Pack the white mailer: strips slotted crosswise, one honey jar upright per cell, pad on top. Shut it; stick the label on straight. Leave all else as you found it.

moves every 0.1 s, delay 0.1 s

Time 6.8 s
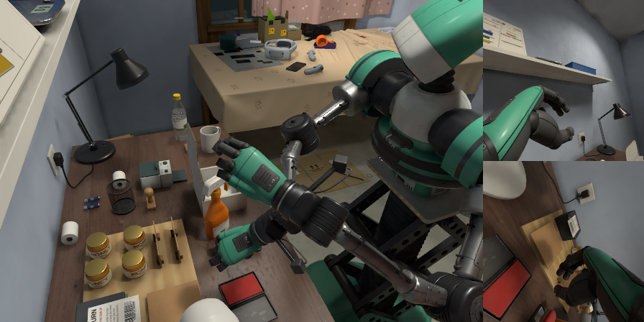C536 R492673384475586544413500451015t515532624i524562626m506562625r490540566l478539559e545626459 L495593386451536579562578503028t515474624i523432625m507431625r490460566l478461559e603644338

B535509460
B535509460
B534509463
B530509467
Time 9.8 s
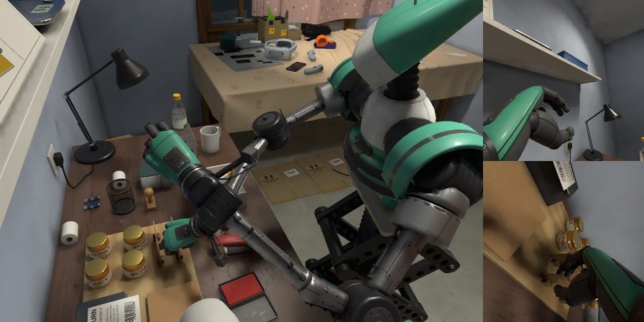C536 R458690408484587548405500469014t515533624i524561626m506562625r490540566l478539559e525629468 L464593401467536587562578491028t515475624i523432625m507431625r490460566l478461559e558644333

Rt500505500i500494500m500495500
Rt500504500i500494500m500495500
Rt500504500m500495500
R500495501t500500499i499498499m500495500
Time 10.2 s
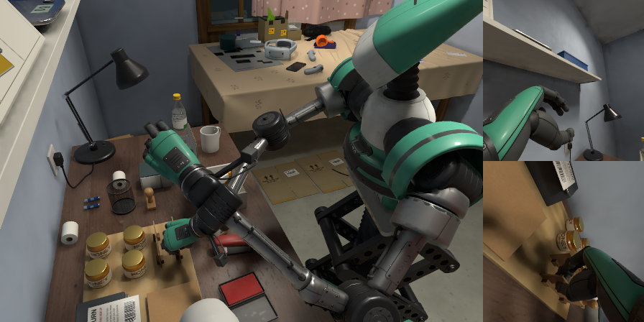C536 R458690408484587548405500469001t515538625i524554626m506555625r490540566l478539559e525629468 L464593401467536587562578491031t515476624i523430625m507430625r490460566l478461559e558644333

R500486501t501508498i498494498m500498499r500500499
R501473499499500500500t501516495i498492497m500497497r500500497l501500497
R502461495t502521492i498490496m500495496
R502452497495498500500m499493496r500500497
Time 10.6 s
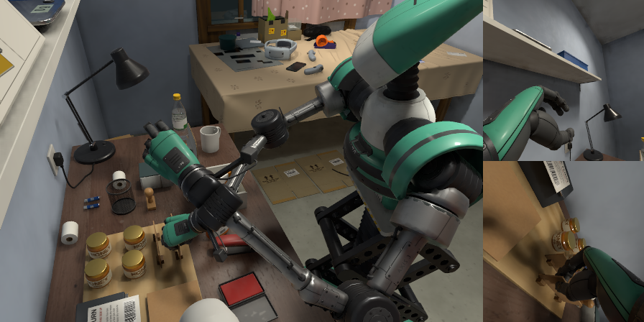C536 R458685408484587547405500469000t515539625i524552626m506554625r490540565l478539559e524627470 L464593401467536587562578491031t515476624i523430625m507430625r490460566l478461559e558644333

R501448505489496500500t502518493i497490496m499491495r500500497l501501497e489484533
R499450513484495500500m499490495e491486545
R498453517482495499500t503518493r500500497
R498456517482494499500m499491496r500501497l500500498
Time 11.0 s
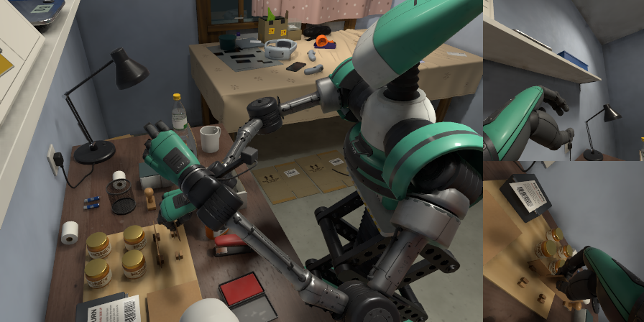C536 R458664409482592533407494465000t514541624i524552626m506554625r490540561l479540555e520621482 L464593400467536587562578491031t515476624i523430625m507430625r490460566l478461559e558644333

R498459517482494499500
R498462517482494500500r500501497l500500498
R498464517482495501500
R499467516481495501500e510499534
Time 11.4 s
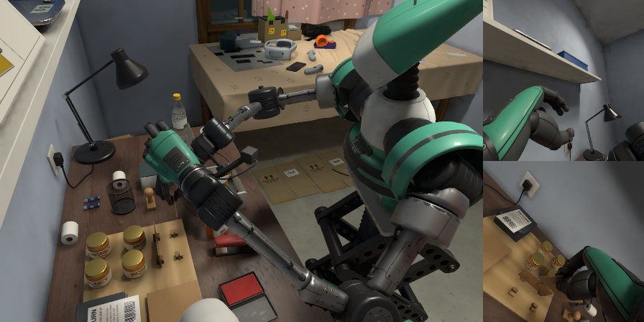C536 R457647415480598506410485459000t515540624i524552626m506554625r490541558l479540553e522620500 L464593401467536587562578491031t515476624i523430625m507430625r490460566l478461559e558644333

R499471514481495502500r500501499l500501499
R499475513482495503500
R500479511482495504500
R500483510482496505500r499501499l500501499
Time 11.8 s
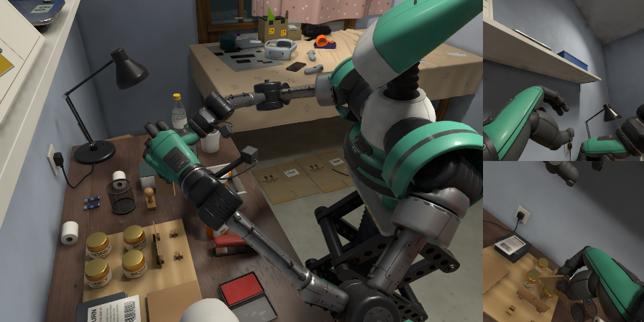C536 R457634420478595478414471459000t515540624i524552626m506554625r490542556l478541551e526620513 L464593401467536587562578491031t515476624i523430625m507430625r490460566l478461559e558644333

R501487509482497506500
R501490507483497507500
R502494505483497507500
R503496505482498507500 L501501501
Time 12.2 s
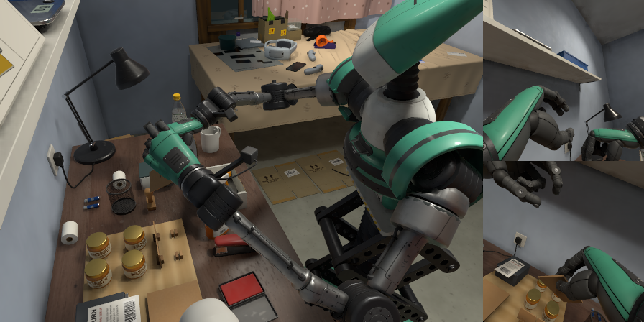C536 R457627423472584454419453464000t515540624i524552626m506554625r490542556l478542551e533625522 L464593401467536587562578491031t515476624i523430625m507430625r490460566l478461559e558644333

R503497505482499508500 L501503502
R505496506483499509500 L503507505
R508496507483499508500 L505512508
R511494509482500508500 L507519512
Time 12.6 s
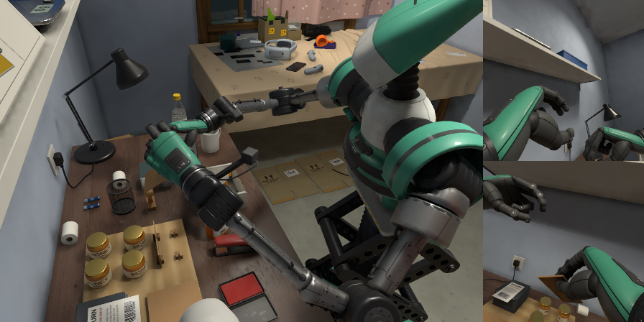C536 R458625424464566434426436477000t515540624i524552626m506554625r490542556l478542550e542634527 L464595402467536587562578491031t515476624i523430625m507430625r490460566l478461559e559645333

R514491511482500507500 L509525516
R518488514483501507500 L510528518
R521485516483502506500 L510526517
R521486516485502505500 L508520513
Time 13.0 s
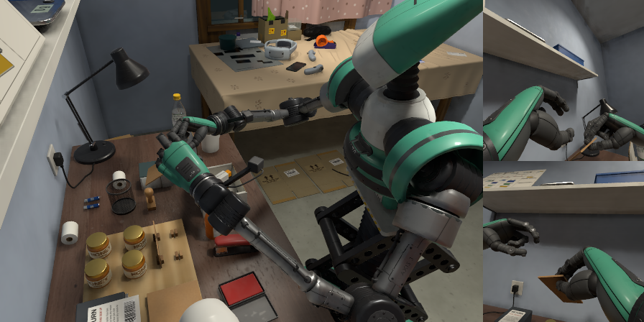C536 R464620428458543420434425495000t515540624i524552626m506554625r490542556l478542550e553645527 L468605408467536587562578492031t515476624i523430625m507430625r490460566l478461559e564651336

R517488513489501504500 L506515510500501500500
R511492508494501502500 L503509506
L501504503
R500500500499500500500
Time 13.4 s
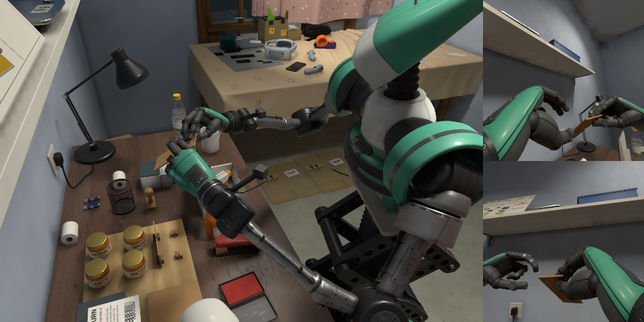C536 R471614434455527415438422508000t515540624i524552626m506554625r490542556l478542550e564653526 L470611412467536588562578491031t515476624i523430625m507430625r490460566l478461559e567654338

hold
hold
Rt504518493m499490495r500501500 L501503506502498501500t500495500i500505500m500505500
L500507513504495502500
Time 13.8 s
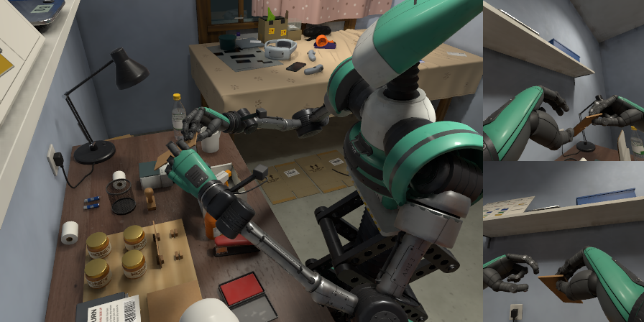C536 R471614434455526415438422509000t515540624i524552626m506554625r490542556l478542550e564654525 L470612413467536588562578491031t515476624i523430625m507430625r490460566l478461559e567654338

L498511521506494503500i500505500m500505500
L495511526506495503500t500496500i500505500m500505500
L493510525504497502500i500505500m500505500
L493507520t500497500i500505500m500505500
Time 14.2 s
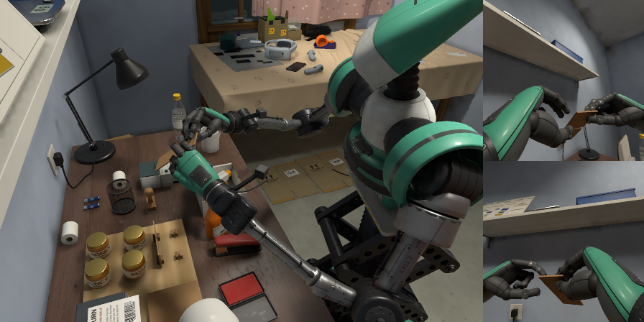C536 R471614434455526415438422509000t515540624i524552626m505554625r490543556l478542550e564654525 L469615420460528587559581501020t515471624i523436625m507437625r490460566l478461559e569659345

L495503511t500497500i500505500m500505500
Lt500496500i500505500m500505500
Lt500496500i500506500m500505500
Lt500496500i500506500m500505500
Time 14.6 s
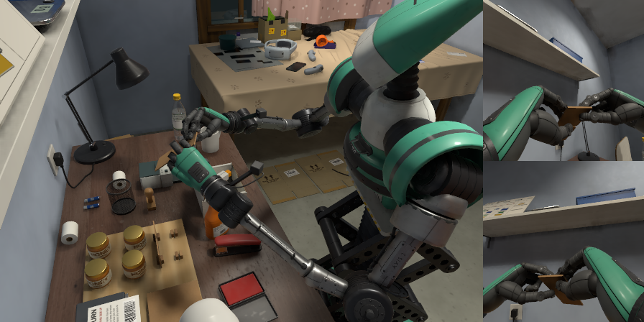C536 R471614434455526415438422509000t515540624i524552626m505554625r490543556l478542550e564654525 L467617426459526587558581503009t515467624i523443626m507443625r490460566l478461559e567660349

Lt500496500i500505500m500505500
Lt500496500i500501499
hold
Lt501494498i499506498m499503498r500500499
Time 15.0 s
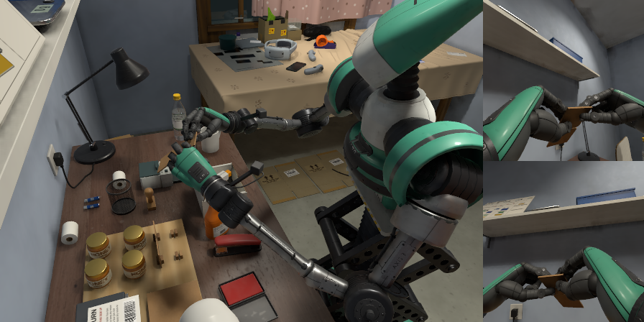C536 R471614434455526415438422509000t515540624i524552626m505554625r490543556l478542550e564654525 L467617426459526587558581503001t515463625i524447626m507448626r490460566l478461559e567660349

Lt501489495i498509497m499506496r500500497l501500498
Lt502484493i497512496m499509495
Li497510496m499508496r500500497l501500497
Lr500500497
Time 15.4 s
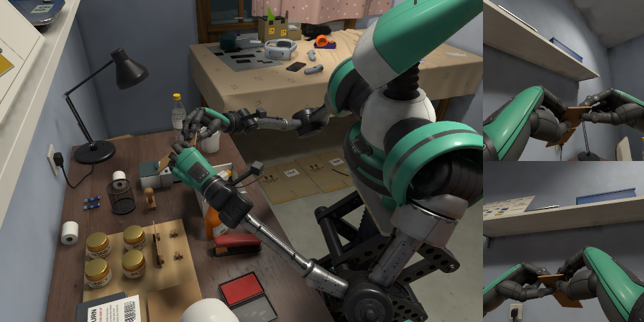C536 R471614434455526415438422509000t515540624i524552626m505553625r490543556l478542550e564654525 L467617426459526587558581503000t515462624i524448626m506449625r490460564l479461558e567660349

Ll501500498
Lm500507496r500500497l500500498
hold
Rt502514495i498492497m500493496 Lt501485494r500499497l500500498
Rt501505499i499497499m500498499
Rt500499500i500501500m500501500 Lr500499498l500499498
Rt500499500i500502500
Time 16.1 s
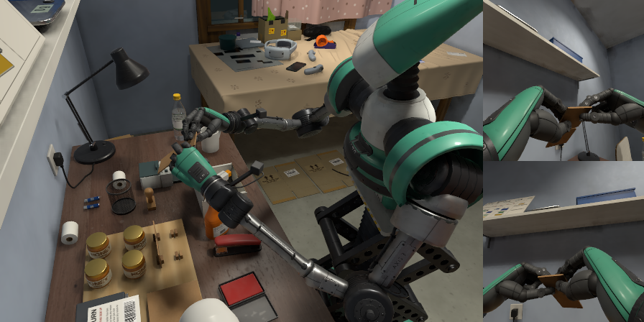C536 R471614434455526415438422509000t515540625i524553626m506554625r490543556l478542550e564654525 L467617426459526587558581503000t515462623i523448626m506450625r490459558l479460554e567660349

Rt500499500i500502500m500502500
Rt500499500i500503500m500503500 Lm499506497r499499499l500499499
Rt501495499i500507500m500506500r500499501l500499501
Rt501494499r500499502l501497503
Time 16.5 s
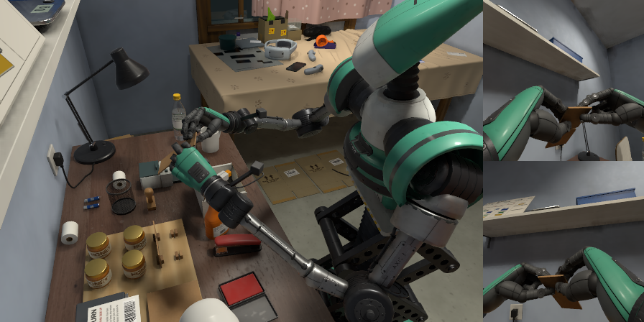C536 R471614434455526415438422509003t514537625i524555626m506556625r490543556l478542550e564654525 L467617426459526587558581503000t515462623i523448626m506450625r490459557l478459552e567660349

Rt501494499i500504499r500498506l500499504 Lr500499499l500499499
Rt500499500m501501500r500499504l501499503 L500500500
R501499501r500497504l501500506
R505497508r500499505l501499504
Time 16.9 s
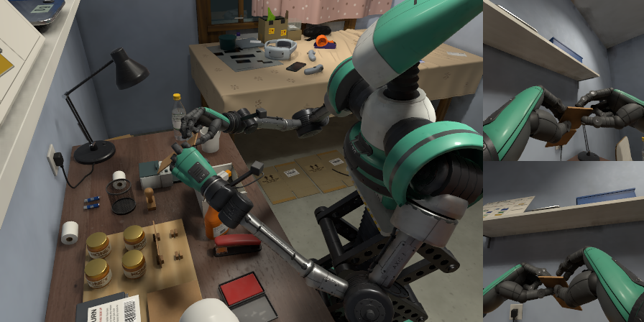C536 R471614434455526415438422509014t515531624i524561625m506561625r490541561l478540554e564654525 L467617426459526587558581503000t515462623i523449625m506449625r490457556l478458551e567660349

R510496517500501501500l500500504 L501500499
R515500530502502503500r500501503 L501500494499501500500
R519508539504504505500 L499502488498502501500
R520520540507507508500 L490512485494505502500
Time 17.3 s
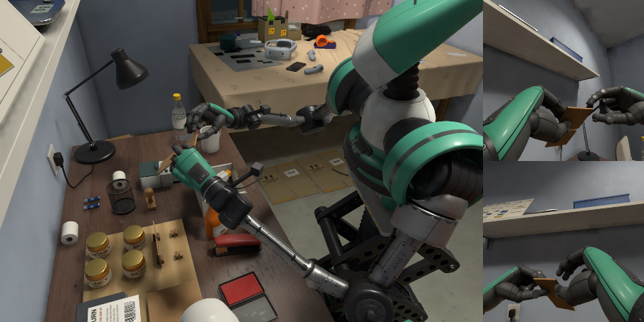C536 R474613441453526416440421509013t515533624i524561625m507561625r490540565l478539559e570652531 L467617425459527587559581502000t515462623i523449625m506449625r490457556l478458551e568660348

R518530539509509510500 L481523486490508503500
R514536538511509510500 L480526489487507504500
R511538538513509509500 L484525493484504505500
R507539538514509507500 L488524495482501505500
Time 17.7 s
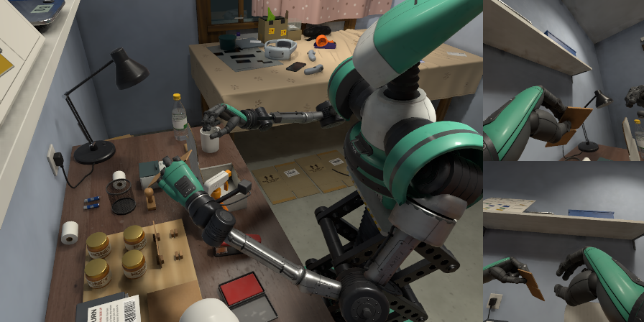C536 R481624458440529426452413505013t515533624i524561625m507561625r490540566l478539559e590650537 L461626419466536587554583487000t515462623i523449625m506449625r490457556l478458551e564658350

R504539538515509504500 L490522496481500505500
R501539537517509501500 L492521496481500505500
R500538536518508499500 L492521496482500505500
R502536536517506497500 L493520497482500505500
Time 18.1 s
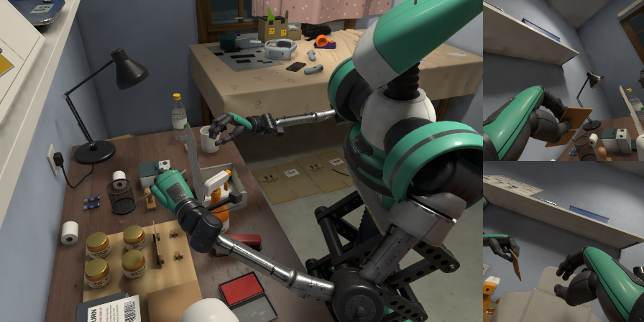C536 R483641475429539442457410491013t515533624i524561625m507561625r490540566l478539559e603646539 L456636417463555575548580464000t515462623i523449625m506449625r490457556l478458551e559654347

R504533534516505496500 L493519499481500504500
R505525526512503495500 L494518499481500504500
R505517518508502496500 L495516500482500504500
R503508509505501498500 L495515501482501503500e491488492
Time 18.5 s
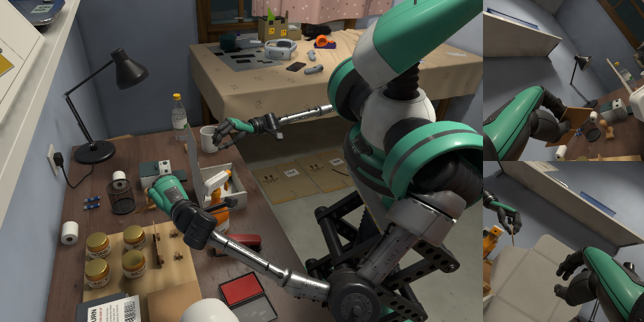C536 R484655489428554457452416475013t515533624i524561625m507561625r490540566l478539559e608639543 L453645416459571557542571443000t515462623i523449625m506449625r490457556l478458551e556650344

L495515502482501503500
L496514502481501503500
L497512503481501502500
L497510504481501502500
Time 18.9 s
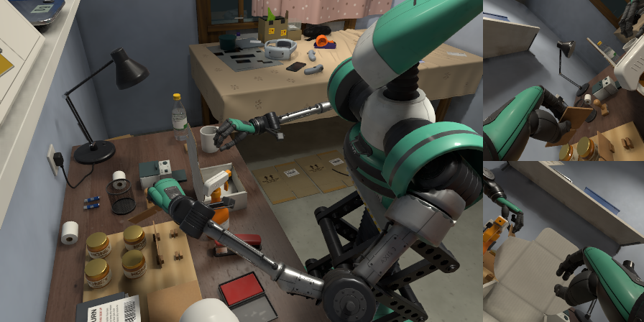C536 R485657492428557460450418472013t515533624i524561625m507561625r490540566l478539559e609637544 L451653415456582537538555426000t515462623i523449625m506449625r490457556l478458551e552646342

L497510505482502502500
R500500500 L497510506482502501500
L498510507481502500500
L498511507481502501500
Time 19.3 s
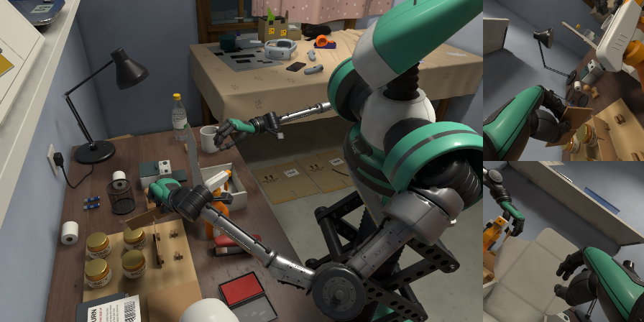C536 R485657492428557460450418472013t515533624i524561625m507561625r490540566l478539559e609637544 L450658416454588515535533413000t515462623i523449625m506449625r490457556l478458551e547641344

L498512506482502501500
L499515506483501501500
L499517505484501501500
L499520504489501500500t501485495i499508497m499507496
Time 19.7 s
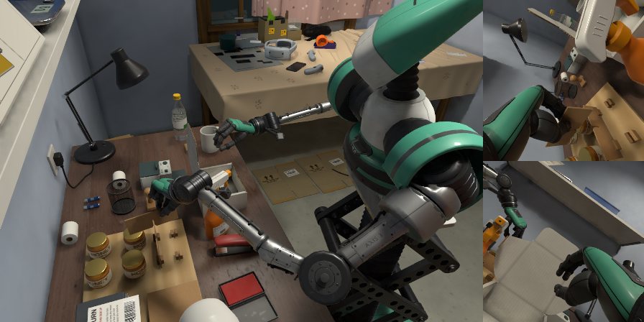C536 R485657492428557460450418472013t515533624i524561625m507561625r490540566l478539559e609637544 L449663418453588492533509406000t515462623i523449625m506449625r490457556l478458551e542637348

L499519502
L501512501
L501504499
hold
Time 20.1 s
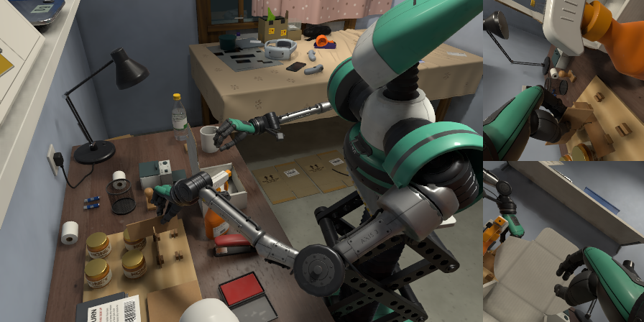C536 R485658492428557460450418472013t515533624i524561625m507561625r490540566l478539559e609637544 L448671419453587484532500405000t514462624i524449625m505449625r490457556l478458551e541638351

L500499500
hold
hold
hold
L500499500
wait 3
L500502501502502501500
